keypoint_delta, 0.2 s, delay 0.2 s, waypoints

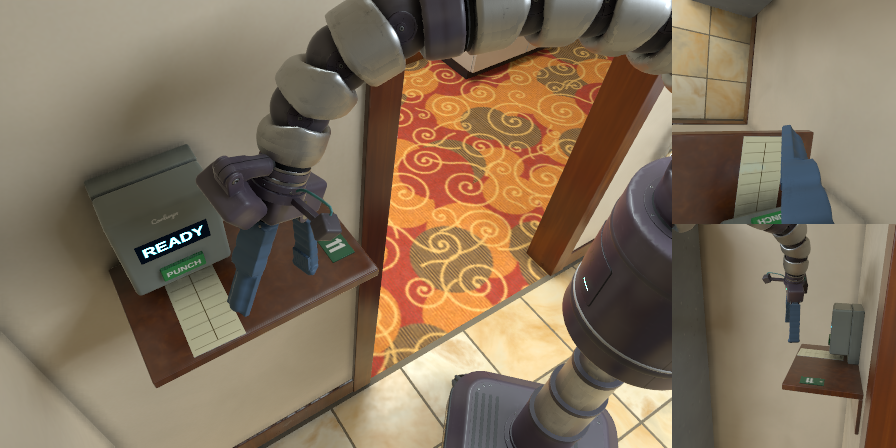R -126 609 378, -31 88 -35, -57 -47 -67, 116. Camera 1899, 0 77 64, 100 0 0

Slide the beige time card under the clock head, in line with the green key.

done
